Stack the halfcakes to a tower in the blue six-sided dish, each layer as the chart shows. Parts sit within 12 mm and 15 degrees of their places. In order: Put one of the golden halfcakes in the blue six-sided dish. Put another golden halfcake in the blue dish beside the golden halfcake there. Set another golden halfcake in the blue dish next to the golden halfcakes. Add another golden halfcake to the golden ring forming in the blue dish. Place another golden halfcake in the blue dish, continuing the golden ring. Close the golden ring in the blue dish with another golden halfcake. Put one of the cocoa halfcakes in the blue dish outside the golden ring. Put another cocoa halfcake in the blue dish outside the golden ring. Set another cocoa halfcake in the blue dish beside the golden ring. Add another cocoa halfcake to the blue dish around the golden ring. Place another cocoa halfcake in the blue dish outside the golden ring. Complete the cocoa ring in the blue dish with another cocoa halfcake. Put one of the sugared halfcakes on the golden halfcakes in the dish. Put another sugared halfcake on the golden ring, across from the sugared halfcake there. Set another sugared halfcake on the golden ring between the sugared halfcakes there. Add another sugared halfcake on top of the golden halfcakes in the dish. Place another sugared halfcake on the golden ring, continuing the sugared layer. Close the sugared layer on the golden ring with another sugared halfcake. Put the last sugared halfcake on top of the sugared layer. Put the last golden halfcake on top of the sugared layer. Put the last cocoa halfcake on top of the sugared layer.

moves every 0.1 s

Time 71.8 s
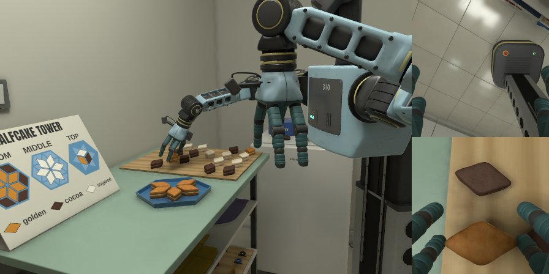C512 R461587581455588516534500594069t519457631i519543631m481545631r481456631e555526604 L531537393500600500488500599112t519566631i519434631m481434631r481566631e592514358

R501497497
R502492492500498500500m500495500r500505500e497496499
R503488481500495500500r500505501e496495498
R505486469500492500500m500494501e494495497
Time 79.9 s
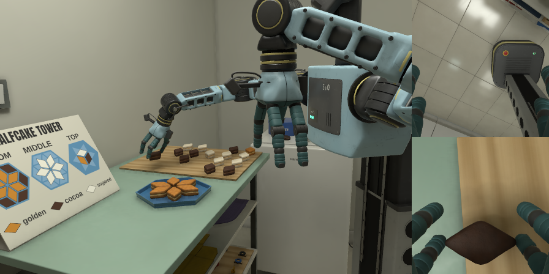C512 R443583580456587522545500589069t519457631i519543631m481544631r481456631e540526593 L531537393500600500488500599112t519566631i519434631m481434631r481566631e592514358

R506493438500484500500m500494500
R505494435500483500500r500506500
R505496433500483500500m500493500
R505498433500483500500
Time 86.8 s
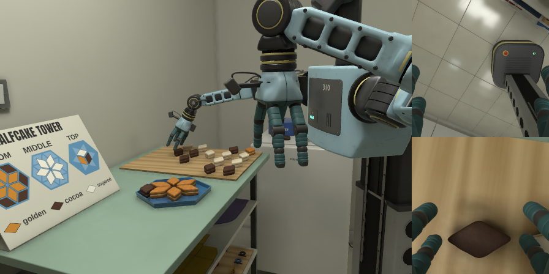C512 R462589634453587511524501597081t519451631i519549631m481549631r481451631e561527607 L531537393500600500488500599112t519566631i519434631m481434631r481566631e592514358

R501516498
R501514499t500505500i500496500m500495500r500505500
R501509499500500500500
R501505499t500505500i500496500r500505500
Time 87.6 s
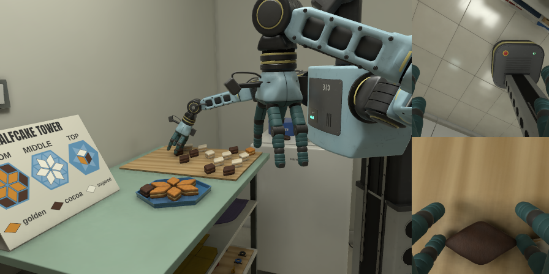C512 R462593634453587511523500597065t519459631i519540631m481545631r481456631e560528606 L531537393500600500488500599112t519566631i519434631m481434631r481566631e592514358

R501477500t500498500i500502500m500498500r500502500
R501478500m500498500
R501484499
Rt500499500m500497500r500503500
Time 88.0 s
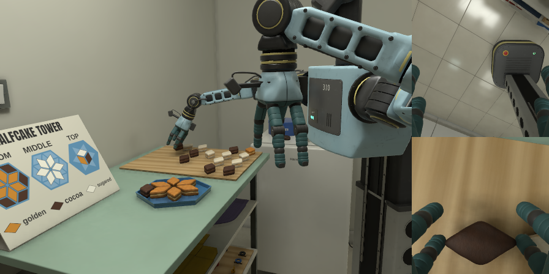C512 R462587634453587511523500597069t519457631i519542631m481545631r481455631e561526607 L531537393500600500488500599112t519566631i519434631m481434631r481566631e592514358

hold
R501498500m500496500
Rr500504500
hold
Rm500496500
Rm500495500r500505500
R501499498
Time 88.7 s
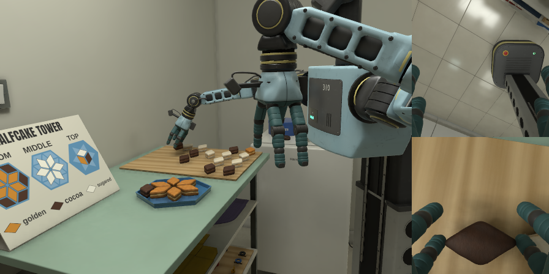C512 R462587634453587511523500597070t519457631i519543631m481544631r481456631e561526607 L531537393500600500488500599112t519566631i519434631m481434631r481566631e592514358

hold
hold
R502498499m500494501r500506501
hold
Rm500494500
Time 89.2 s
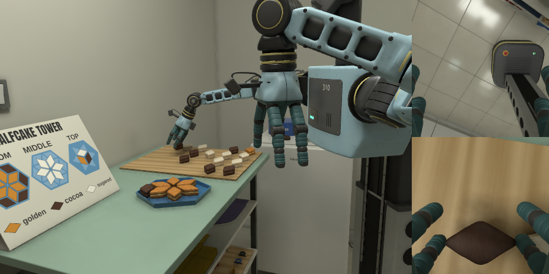C512 R462587634453587511523500597070t519457631i519543631m481544631r481456631e561526607 L531537393500600500488500599112t519566631i519434631m481434631r481566631e592514358

Rr500506500
R501497495500499500500m500494500
R501493488500497500500m500494500r500507500
R501490477500493500500
R501489464500490500500m500493500
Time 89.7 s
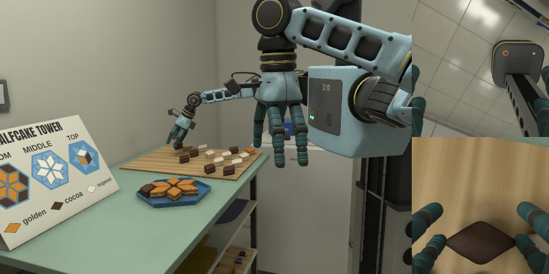C512 R462585631452587510520500598070t519457631i519543631m481544631r481456631e562526607 L531537393500600500488500599112t519566631i519434631m481434631r481566631e592514358

R501490451500486500500r500507499
R502492440500483500500
R502493433500481500500
R502494429500479500500
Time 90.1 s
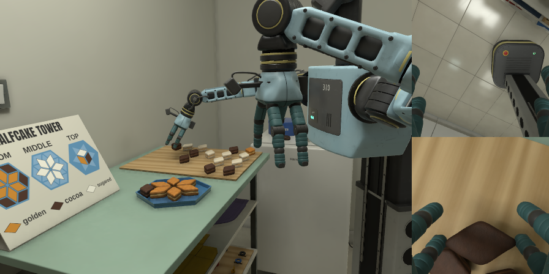C512 R462583613451587502504499600070t519457631i519543631m481544631r481456631e564525608 L531537393500600500488500599112t519566631i519434631m481434631r481566631e592514358

R502495428499479500500r500507500e495498499
R502496428499479500500m500492500e491498497
R503497428499479500500e489498496
R503498428499479500500e483500493
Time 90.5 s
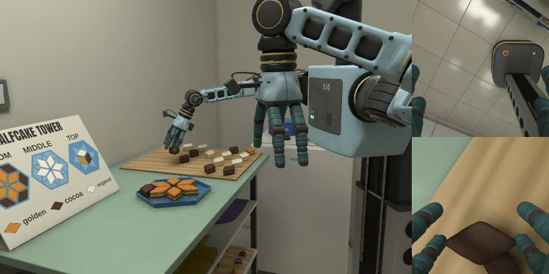C512 R461581590452587491480499598070t519457631i519543631m481544631r481456631e563524607 L531537393500600500488500599112t519566631i519434631m481434631r481566631e592514358

R503498428499479500500e480501491
R502498428499479499500r500508501e478502489
R502498428500479500500e475502487
R503499429500479500500m500491499r500508500e472502484
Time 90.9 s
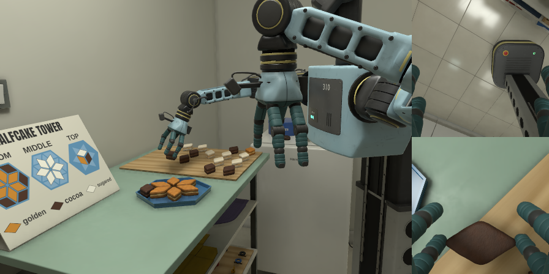C512 R461581566456587480458500591070t519457631i519543631m481544631r481456631e556525605 L531537393500600500488500599112t519566631i519434631m481434631r481566631e592514358

R503499428500479500500r500508500
R503500429499479500500
R503500429499479500500
R503501429499479500500
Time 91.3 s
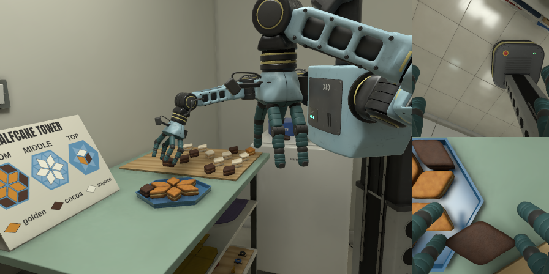C512 R460581542462588470438500578070t519457631i519543631m481543631r481456631e547526599 L531537393500600500488500599112t519566631i519434631m481434631r481566631e592514358

R504501429500480500500r500509500
R503501429499480500500m500492500
R504502429499480500500e468504463
R503503429499480500500e468504458
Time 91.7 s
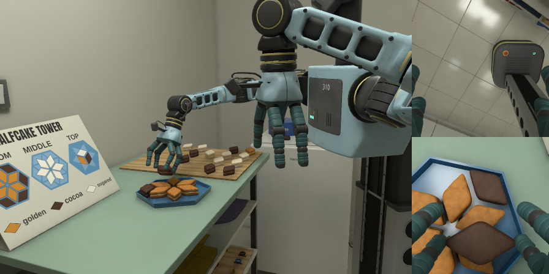C512 R460582519470588462422500562070t519457631i519543631m481543631r481456631e536527589 L531537392500600500488500599112t519566631i519434631m481434631r481566631e592514358

R504504433500481501500e471502458
R503505439500483501500m500491501
R503506450500486501500r500509499
R502506462499489500500
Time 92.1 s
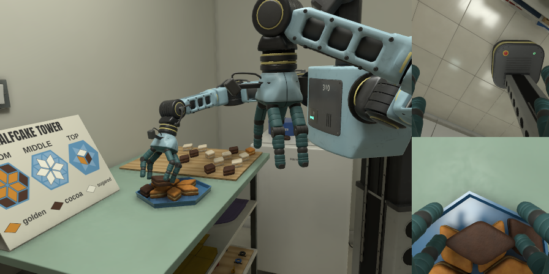C512 R460584498478588457411500545070t519457631i519543631m481543631r481457631e527528576 L531538392500600500488500599112t519566631i519434631m481434631r481566631e592514358

R502510476499493500500r500509499
R502516488
R502521497r500509500
R501524500
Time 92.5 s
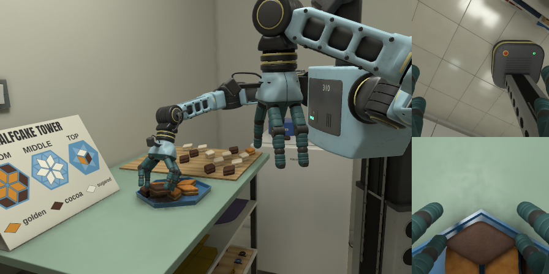C512 R461588491481588455408500539070t519457631i519543631m481544631r481457631e524531571 L531538392500600500488500599112t519566631i519434631m481434631r481566631e592514358

R501521501
R501516501
R501510501t500494500i500506500m500497500r500503501
R501504501m500499500r500501501
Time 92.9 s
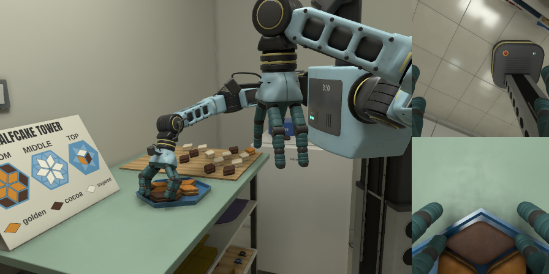C512 R461595491481587455408500540072t519455631i519544631m481544631r481456631e524534570 L531538392500600500488500599112t519566631i519434631m481434631r481566631e592514358

Rr500501501
Rm500501500r500501501
Rr500500501
Rm500502500
Rm500502500r500499500
Rm500502500r500499500
Rm500503500r500497499
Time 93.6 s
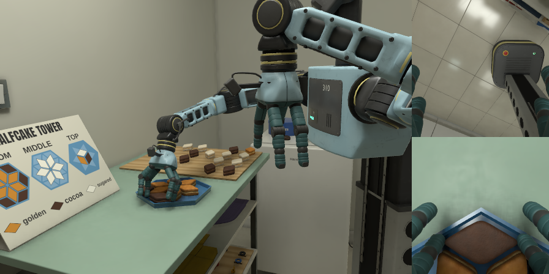C512 R461595492481587455408500540081t519451631i519548631m481547631r481453632e525534570 L531538392500600500488500599112t519566631i519434631m481434631r481566631e592514358

hold
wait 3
R501500502
hold
hold
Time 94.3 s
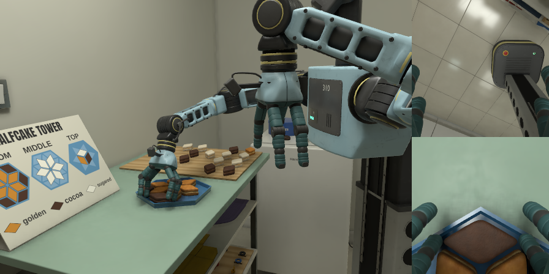C512 R461595492481587455408500540081t519451631i519548631m481549631r481451631e525534570 L531538392500600500488500599112t519566631i519434631m481434631r481566631e592514358

hold
R501490501
R501482503500501500500
R502476515500506500500
R504477530500511500500
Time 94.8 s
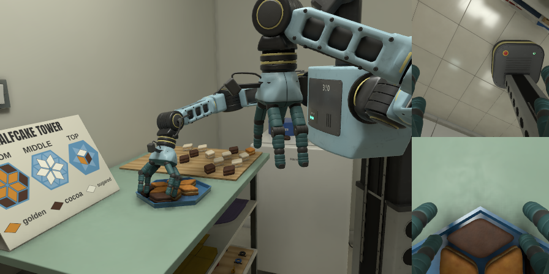C512 R461591493480587456409500541081t519451631i519548631m481549631r481451631e525532572 L531538392500600500488500599112t519566631i519434631m481434631r481566631e592514358

R506481548500517500500
R508486560500521500500
R508490567500524500500
R509494570500525500500
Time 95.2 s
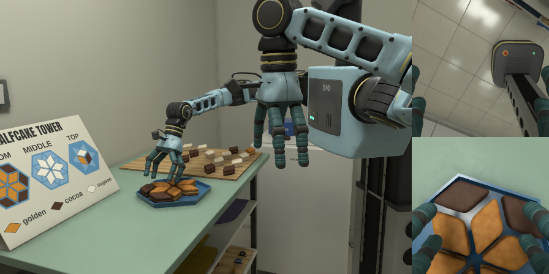C512 R463586510471587461420500560081t519451631i519548631m481549631r481451631e533529585 L531538392500600500488500599112t519566631i519434631m481434631r481566631e592514358

R509495571500526500500
R509496571501526500500
R509497572501526499500e538493533
R509498572501525499500e539492530
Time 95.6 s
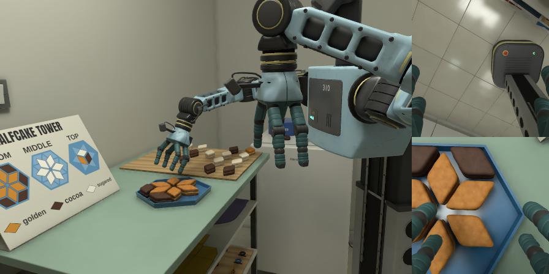C512 R466584533461587471440500580081t519451631i519548631m481549631r481451631e546527598 L531537392500600500488500599112t519566631i519434631m481434631r481566631e592514358

R509499572500525499500
R509499572500525500500
R509499572500525500500
R510499572501525500500
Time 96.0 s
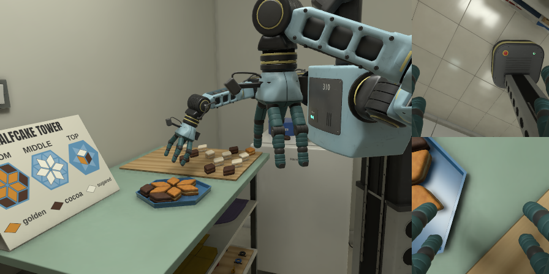C512 R469584557454587482465501594081t519451631i519548631m481549631r481451631e559525606 L531537393500600500488500599112t519566631i519434631m481434631r481566631e592514358

R510500572501525500500
R510501572501525500500
R510501572501525500500
R510501572500524500500
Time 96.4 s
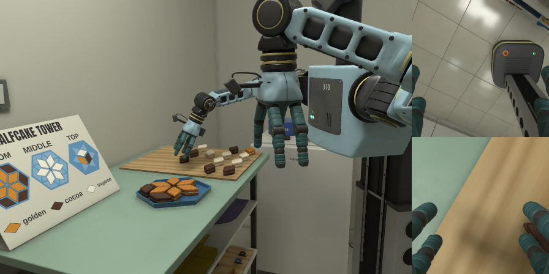C512 R473584580451587496492500600081t519451631i519549631m481549631r481451631e570524610 L531537393500600500488500599112t519566631i519434631m481434631r481566631e592514358

R510502571500524500500
R510503571500523500500
R511504571501522500500
R511505570501521500500
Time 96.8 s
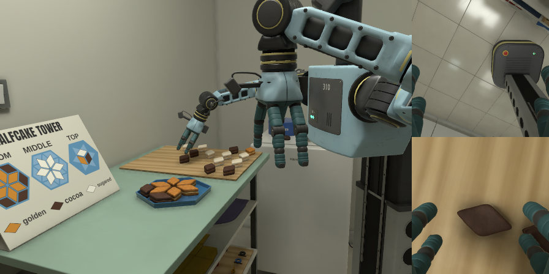C512 R477585604452587508518501598081t519451631i519548631m481549631r481451631e577523611 L531537393500600500488500599112t519566631i519434631m481434631r481566631e592514358

R510506564501518500500
R508506554501515500500
R507506540501510500500
R505505527501506500500
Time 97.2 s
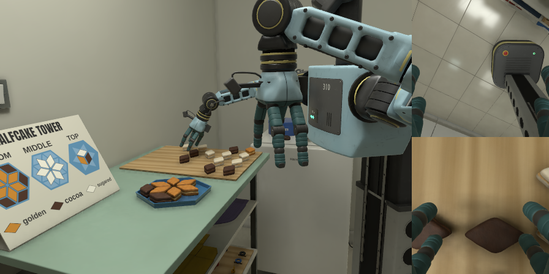C512 R480588623455587517536500593081t519451631i519548631m481549631r481451631e580522611 L531537393500600500488500599112t519566631i519434631m481434631r481566631e592514358

R503503515
hold
hold
hold
hold
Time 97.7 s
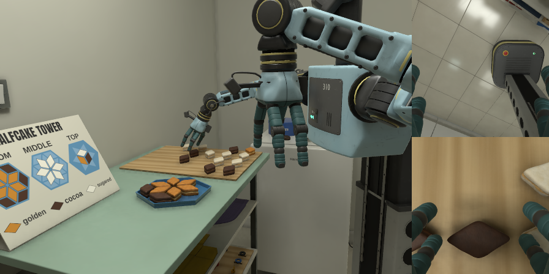C512 R481589627455587519538500592081t519451631i519548631m481549631r481451631e580522611 L531537393500600500488500599112t519566631i519434631m481434631r481566631e592514358

hold
hold
R501499498
hold
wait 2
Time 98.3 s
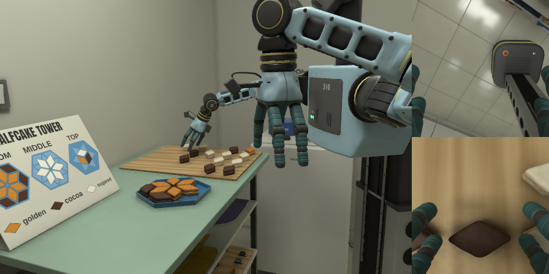C512 R481589627455587519538500593081t519451631i519548631m481549631r481451631e580522611 L531537393500600500488500599112t519566631i519434631m481434631r481566631e592514358

hold
R501506499500499500500
R501513498500498500500
R501516498
R501514499t500505500i500496500m500496500r500505500
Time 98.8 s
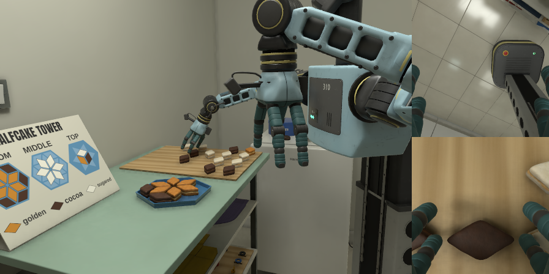C512 R481592626455587518537500593081t519451631i519548631m481549631r481451631e579522611 L531537393500600500488500599112t519566631i519434631m481434631r481566631e592514358

R501509500
R501505500i500496500m500496500r500505500
Rt500501500i500499500m500499500r500501500
R501499499t500503500i500494500m500494500r500507500
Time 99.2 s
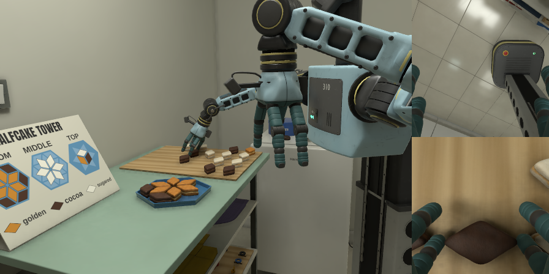C512 R481594626455587518536500593073t519456631i519545631m481546631r481455631e578523611 L531537393500600500488500599112t519566631i519434631m481434631r481566631e592514358

R501491499
R501483499t500505500i500493500m500492500r500508500
R501478500t500499500i500502500m500497500r500501500e506502501 Le499499500
R501478500t500498500i500503500
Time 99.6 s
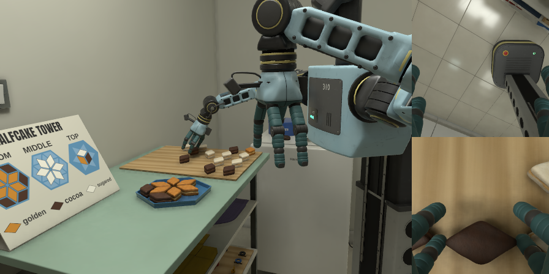C512 R481591626455587518536500593064t519459631i519540631m481545631r481456631e580522611 L531537393500600500488500599112t519566631i519434631m481434631r481566631e592514358

R501484500m500497500
Rr500502500
Rm500496500r500503500
hold
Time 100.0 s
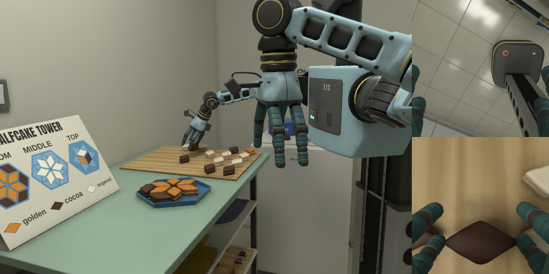C512 R481587626455587518536500593069t519457631i519542631m481545631r481455631e581523612 L531537393500600500488500599112t519566631i519434631m481434631r481566631e592514358

Rm500496500
Rr500504500
R501497496m500495500
R502493489500501500500r500505500
R502490477500503500500
R502489464499505500500m500495500
